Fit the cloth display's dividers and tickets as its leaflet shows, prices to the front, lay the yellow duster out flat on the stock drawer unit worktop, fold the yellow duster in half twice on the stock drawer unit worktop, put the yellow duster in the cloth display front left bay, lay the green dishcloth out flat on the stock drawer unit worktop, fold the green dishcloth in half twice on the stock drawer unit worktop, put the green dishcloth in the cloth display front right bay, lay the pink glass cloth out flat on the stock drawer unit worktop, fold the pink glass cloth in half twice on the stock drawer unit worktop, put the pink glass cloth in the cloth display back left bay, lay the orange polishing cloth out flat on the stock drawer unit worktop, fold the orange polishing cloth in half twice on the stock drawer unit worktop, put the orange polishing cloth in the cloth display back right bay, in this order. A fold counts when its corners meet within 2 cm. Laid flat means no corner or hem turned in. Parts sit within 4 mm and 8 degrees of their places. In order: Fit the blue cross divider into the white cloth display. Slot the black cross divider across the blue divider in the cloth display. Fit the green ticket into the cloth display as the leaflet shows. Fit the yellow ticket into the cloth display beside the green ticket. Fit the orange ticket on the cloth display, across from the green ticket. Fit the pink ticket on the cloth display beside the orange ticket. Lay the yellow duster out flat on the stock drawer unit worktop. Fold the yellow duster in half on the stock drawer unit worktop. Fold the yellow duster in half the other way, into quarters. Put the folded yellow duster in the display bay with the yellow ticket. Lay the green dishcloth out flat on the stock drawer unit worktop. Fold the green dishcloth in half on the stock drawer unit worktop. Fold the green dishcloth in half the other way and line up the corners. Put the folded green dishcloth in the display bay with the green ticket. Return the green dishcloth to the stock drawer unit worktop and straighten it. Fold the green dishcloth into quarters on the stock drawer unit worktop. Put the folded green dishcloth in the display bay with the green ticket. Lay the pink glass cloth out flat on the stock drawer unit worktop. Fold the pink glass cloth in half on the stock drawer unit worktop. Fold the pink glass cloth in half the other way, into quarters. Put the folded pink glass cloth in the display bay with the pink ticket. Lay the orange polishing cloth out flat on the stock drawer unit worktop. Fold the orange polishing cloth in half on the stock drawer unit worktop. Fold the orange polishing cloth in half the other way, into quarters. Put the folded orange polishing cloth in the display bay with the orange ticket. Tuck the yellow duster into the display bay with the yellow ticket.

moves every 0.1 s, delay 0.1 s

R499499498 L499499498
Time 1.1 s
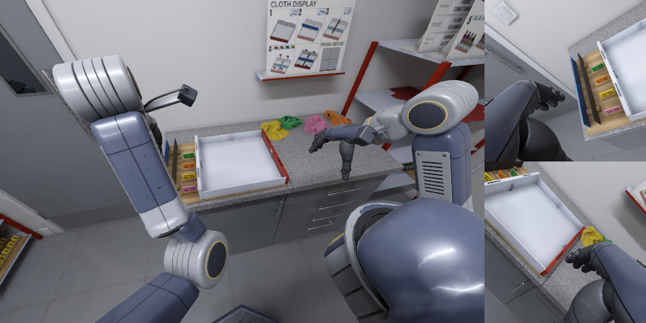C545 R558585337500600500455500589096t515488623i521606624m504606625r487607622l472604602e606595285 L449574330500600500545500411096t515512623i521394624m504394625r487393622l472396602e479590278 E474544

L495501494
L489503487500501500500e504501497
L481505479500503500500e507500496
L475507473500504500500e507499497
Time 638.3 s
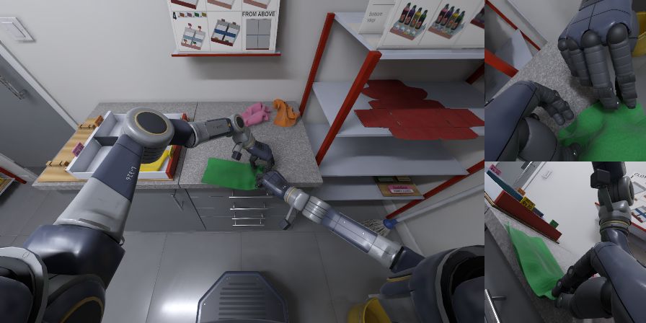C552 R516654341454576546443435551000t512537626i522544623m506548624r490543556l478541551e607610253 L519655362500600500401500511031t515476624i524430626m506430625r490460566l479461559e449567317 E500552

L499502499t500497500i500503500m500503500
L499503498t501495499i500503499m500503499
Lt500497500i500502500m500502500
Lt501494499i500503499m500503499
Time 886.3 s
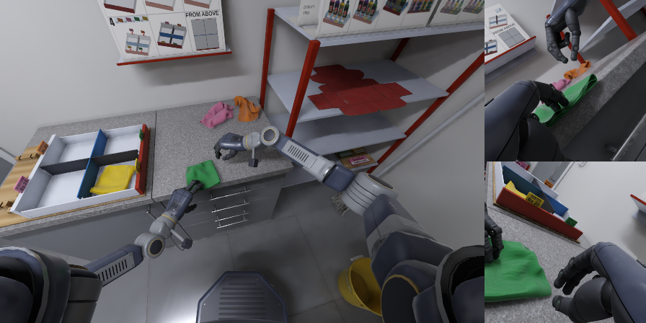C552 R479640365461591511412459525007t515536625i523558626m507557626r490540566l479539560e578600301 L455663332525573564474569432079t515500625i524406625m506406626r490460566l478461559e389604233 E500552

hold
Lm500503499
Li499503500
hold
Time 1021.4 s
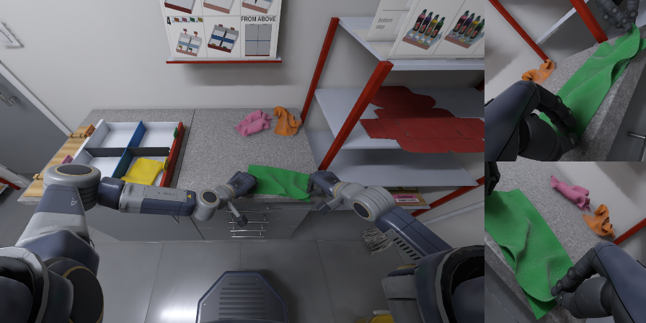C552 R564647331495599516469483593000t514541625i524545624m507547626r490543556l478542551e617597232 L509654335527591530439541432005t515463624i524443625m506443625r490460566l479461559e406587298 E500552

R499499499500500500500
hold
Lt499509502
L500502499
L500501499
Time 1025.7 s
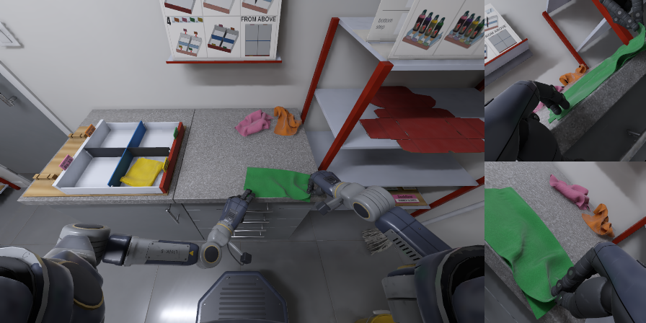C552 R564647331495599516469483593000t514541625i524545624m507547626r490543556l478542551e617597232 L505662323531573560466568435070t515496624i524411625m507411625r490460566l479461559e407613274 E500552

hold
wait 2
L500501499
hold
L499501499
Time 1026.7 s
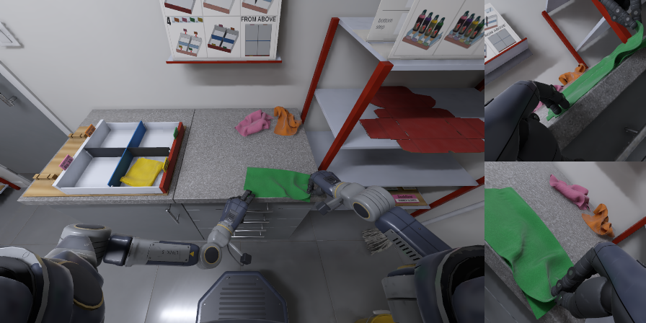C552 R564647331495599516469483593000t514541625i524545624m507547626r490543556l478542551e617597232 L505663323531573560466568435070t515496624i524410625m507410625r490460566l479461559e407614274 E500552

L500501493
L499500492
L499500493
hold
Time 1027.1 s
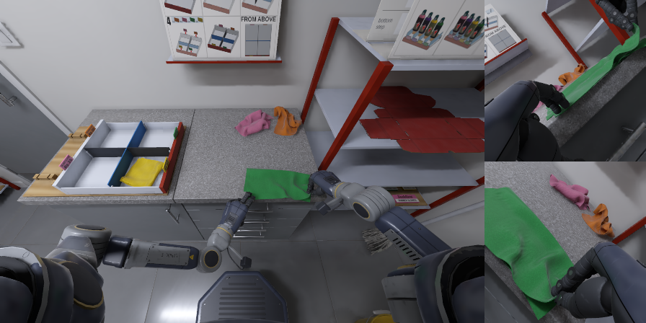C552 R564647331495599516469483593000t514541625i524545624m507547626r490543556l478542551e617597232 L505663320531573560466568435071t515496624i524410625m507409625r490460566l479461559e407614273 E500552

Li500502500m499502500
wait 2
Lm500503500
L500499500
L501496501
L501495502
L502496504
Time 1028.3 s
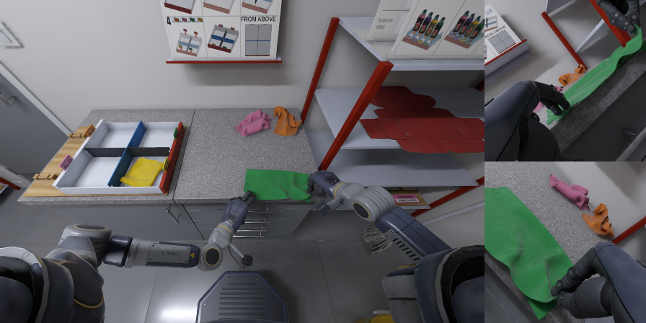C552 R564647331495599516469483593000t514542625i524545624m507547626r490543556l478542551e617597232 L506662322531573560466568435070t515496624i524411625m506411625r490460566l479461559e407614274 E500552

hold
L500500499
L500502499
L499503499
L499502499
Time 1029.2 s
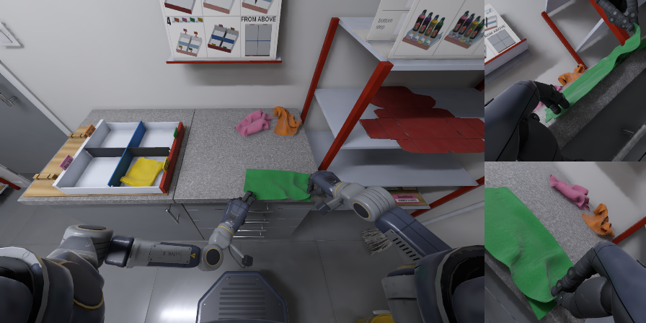C552 R564647331495599516469483593000t514541625i524545624m507547626r490543556l478542551e617597232 L506663322531573560466568435072t515496624i524410625m506409625r490460566l479461559e408614274 E500552

L500500497i500501500m501502500
L500500496
Li500502500m501503500
hold
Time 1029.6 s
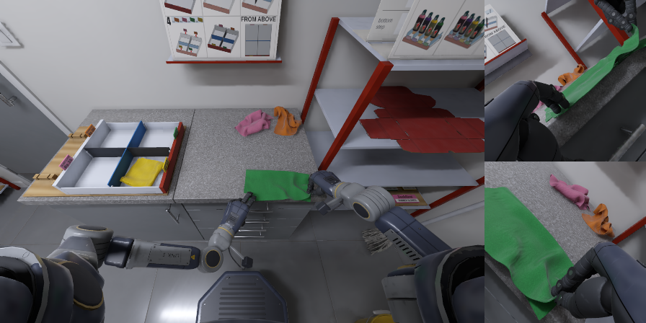C552 R564647331495599516469483593000t514541625i524545624m507547626r490543556l478542551e617597232 L506663321531573560466568435072t515496624i524410625m507409625r490460566l479461559e408614273 E500552

Lm500504500
hold
Li500502501m499504501
L500499499t500494500i500507500m499506500
L500497499i500505500m500505500
L501496501t500489500i500511500m500512500
L502495503t500496500i500501500m500502500
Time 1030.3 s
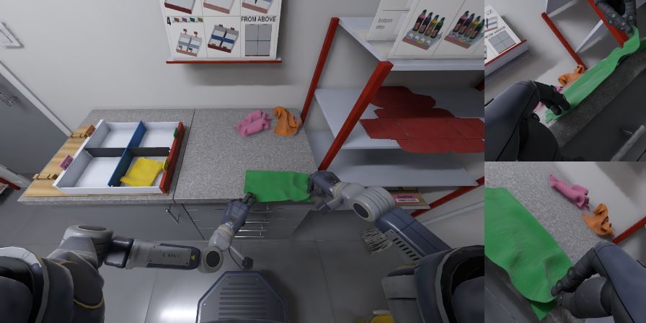C552 R564647331495599516469483593000t514541625i524545624m507547626r490543556l478542551e617597232 L506662320531573560466568435062t515491624i524415625m506413625r490460566l479461559e408614274 E500552

L502495503t500492500i500503500m500504500r500500498l500500498
L502495502t500496500i500505500m500506500r501500500l500501500
L502494502t500490500i500512500m500512500l500500501
L502494502t500490500i500512500m500512500l500500501
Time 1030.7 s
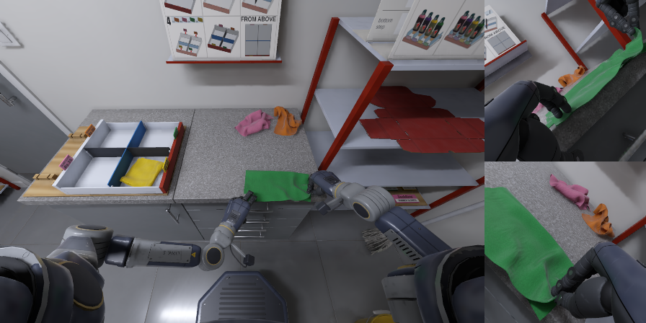C552 R564647331495599516469483593000t514542625i524545624m507547626r490543556l478542551e617597232 L507660322531573560466568435049t515484624i524420625m506419625r490460565l479461558e408614274 E500552

L501495502501500500500t500490500i500513500m500513500r500500501
L501496501t500490500i500511500m500512500
L501496501t500497500i500506500m500506500
L501496501t500497500i500506500m500506500
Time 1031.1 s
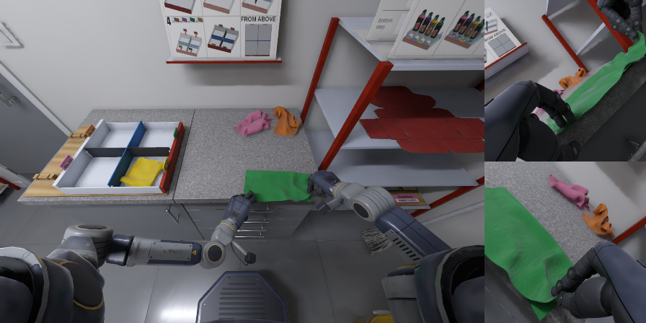C552 R564647331495599516469483593000t514542625i524545624m507547626r490543556l478542551e617597232 L508658323531573561466568435019t515471624i524437626m506436626r490460566l479461560e408614274 E500552

L501497501t500496500i500506500m500506500
L500498501i500506500m500506500
L500499500t500495500i500507500m500506500
Lt500495500i500507500m500507499
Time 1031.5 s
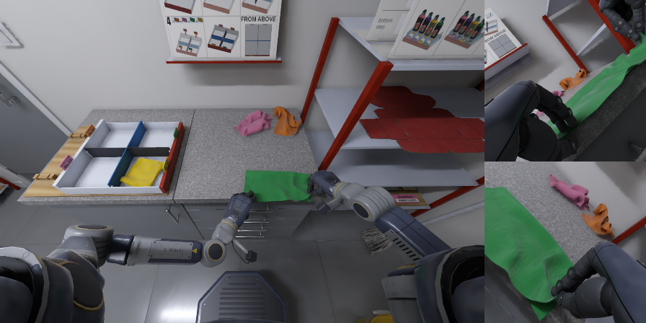C552 R564647331495599516469483593000t514542625i524545624m507547626r490543556l478542551e617597232 L509657324531573561466568435009t515467625i524444626m506442626r490460566l479461560e408614274 E500552

Lt500495500i500507499m500507499
Lt500495500i499507498m500503499
Lt500494500
Lt500494499
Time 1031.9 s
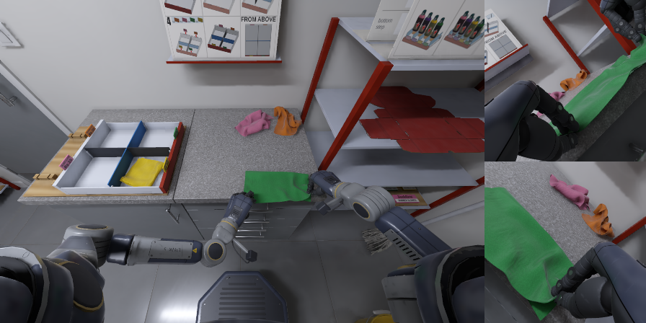C552 R564647331495599516469483593000t514542625i524545624m507547626r490543556l478542551e617597232 L509657324531573561466569436000t515462625i524451625m507444627r490460566l479461560e408614274 E500552

Lt500492499
L499501499
hold
Li499501500m499505498
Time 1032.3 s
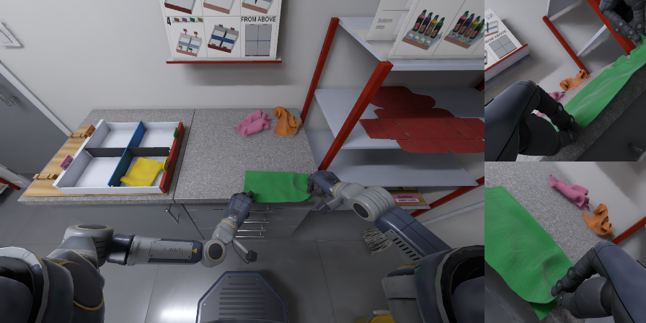C552 R564647331495599516469483593000t514542625i524545624m507547626r490543556l478542551e617597232 L509657324531573561466569436000t515458625i524452625m507443627r490460566l479461560e408614274 E500552

Lt501490496i498504499m499509496r500500498l500500498
Lt501484493i497507497m499512494r500500497l501500497
Lt502482492i498508496
Lt502484493i498507497m499511495r500500497l501499497
Lr500500497
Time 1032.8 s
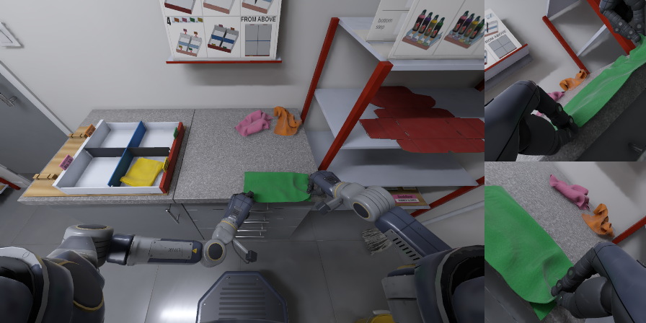C552 R564647331495599516469483593000t514542625i524545624m507547626r490543556l478542551e617597232 L509657324531573561466568436000t514455624i523454624m507445626r491460563l479461557e408614274 E500552

Ll500500498
Lr500500497l500500498
L499499500499500500500l500500498
R500499499501501500500 L500495501498499501500r499500497l500499498
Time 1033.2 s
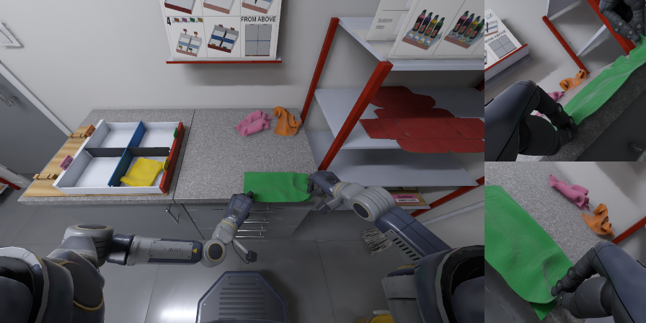C552 R563647331495599516469483593000t514542625i524545624m507547626r490543556l478542551e617597232 L509657324531573561466568435000t514455624i523454624m506445626r491460560l479460554e408614274 E500552

R501497499502501500500 L500490502497498502500r499499498l500499498
R501496499502502501500 L500486501496498502500
R501495499502502501500 L500484503494497502500r500499499l500499499
R501494499503503501500 L499485506493496503500r500499499
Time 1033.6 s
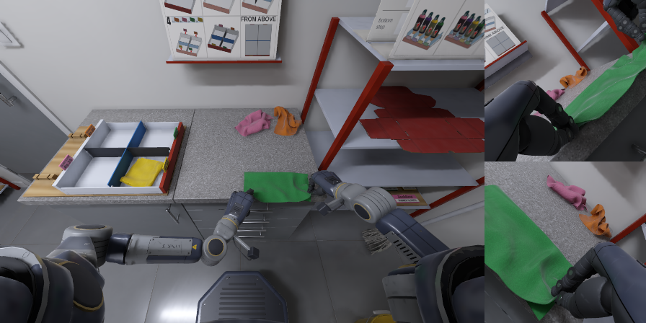C552 R564646331494598519471481594000t514542625i524545624m507547626r490543556l478542551e616598230 L509652325528577557466564431000t514455624i523454624m506446626r490459557l479459552e408614274 E500552

R501493500503503500500e497502495 L499485508493496503500l500499499
R501493500503503500500e500499497 L499485508494495503500r500499499
R500493501503502501500e501498499 L499486509494495503500r500499499
R500493502502502501500e502498501 L499487509493495503500r500498499
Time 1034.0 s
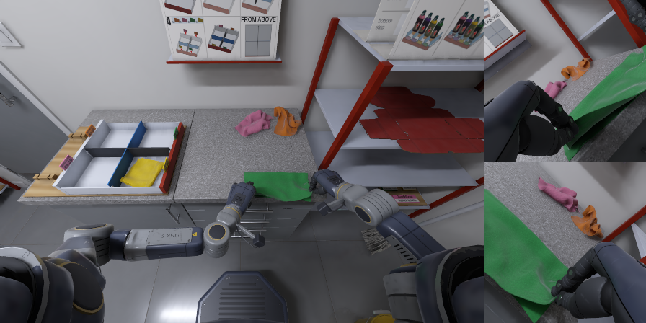C552 R565643331494597523475476594000t514542625i524545624m507547626r490543556l478542551e615599228 L508647328520584550469554422000t514454623i523453624m506446626r490458556l478458551e411616275 E500552

R501493503502502500500e501499503 L499486510493495502500
R501493504502502500500 L499487510493496502500
R500493504502502500500 L499489509494496502500
R500494503 L499491507496497502500
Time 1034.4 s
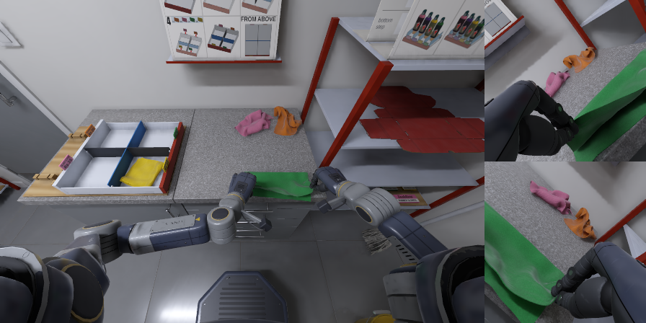C552 R565641333494596526478474594000t514542625i524545624m507547626r490543556l478542551e615598228 L508642332515589543472545415000t515454623i523453624m506446626r490457556l478458551e414616277 E500552

L499494503498498501500
hold
R499499499
L500499499500500500500
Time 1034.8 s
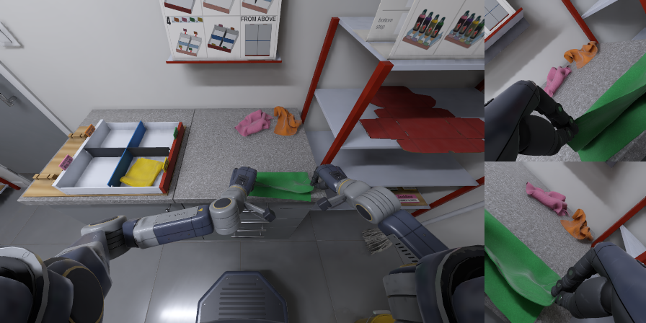C552 R565639334495596527478473594000t514542625i524545624m507547626r490543556l478542551e615599229 L507639334512591539474541413000t515454623i523453624m506446626r490457556l478458551e417617279 E500552

hold
L499500500
hold
hold
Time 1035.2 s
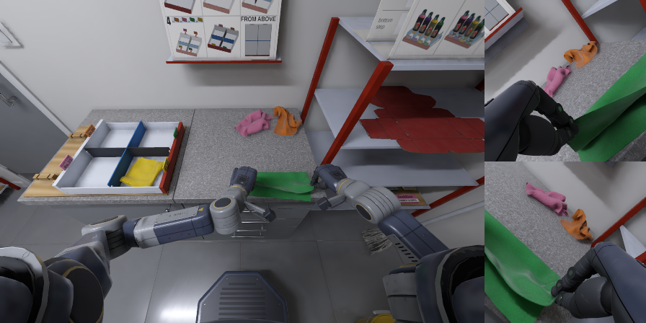C552 R565639334495596527478473594000t514542625i524545624m507547626r490543556l478542551e615599229 L508639334511591539474541412000t515454623i523453624m506446626r490457556l478458551e417617279 E500552

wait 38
R499498500500501501500 L499498499
R499494502 L499494502499499500500
R499488505499501500500 L499488505498498501500
R499482508499502499500 L498483508497497501500
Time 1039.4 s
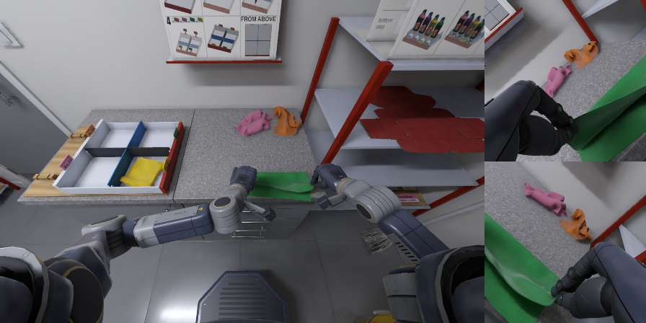C552 R565638335494596526480473594000t514542625i524545624m507547626r490543556l478542551e616599231 L507638335511592538475540412000t515454623i523453624m506446626r490457556l478458551e418616281 E500552

R499478511499503499500 L498479511495496501500
R499477512498503499500 L498476512495496501500e512489521
R499477512 L497475512496496501500
R497475509499502500500 L496475509496496501500
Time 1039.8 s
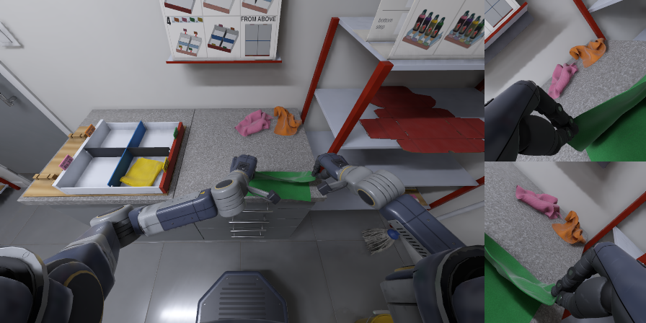C552 R565628340496597524483476595000t514542625i524545624m507547626r490543556l478542551e618597241 L507629340507594532479533408000t515453623i523453624m506446626r490457556l478458551e423613289 E500552

R495474505499502500500 L494474505497497501500
R493473502 L493474502498498501500
R492473502499501500500e507484522 L493474501498498500500e503486515
R493474502499502500500 L493474502497498500500
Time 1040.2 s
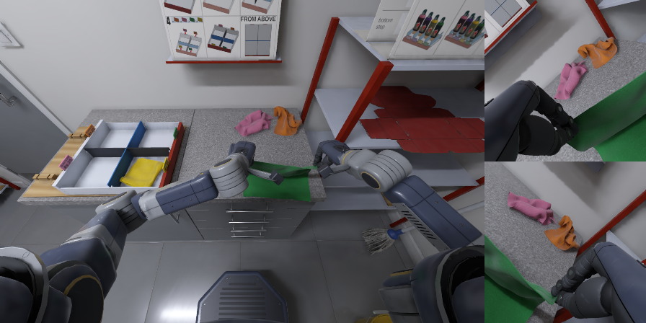C552 R563617343496597523485477596000t514542625i524545624m507547626r490543556l478542551e621591250 L504618342505596528483529406000t515453623i523453624m506446626r490457556l478458551e425607295 E500552

R494475503499502499500 L493474503497498501500
R492475502499501499500 L492475502
R489475501499501500500 L490476501498499500500
R486477498 L486477499498499500500
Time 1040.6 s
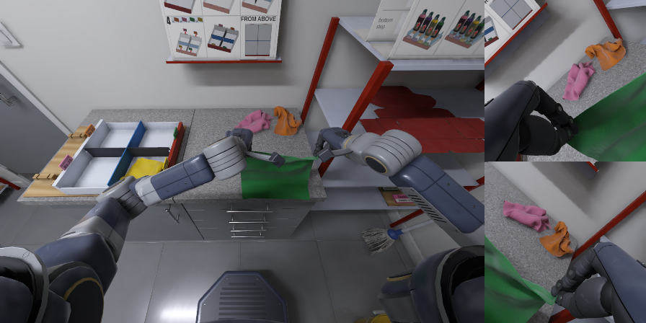C552 R560606344498598521487479597000t514542625i524545624m507547626r490543556l478542551e622585259 L501607343504597525485525404000t515453623i523453624m506446626r490457556l478458551e427602300 E500552

R484478496e500483522 L484478497499499500500
R482479496e499482523 L482478496499499500500e492488505
R482479496500501500500 L482478496
R483479496 L483478496499499500500
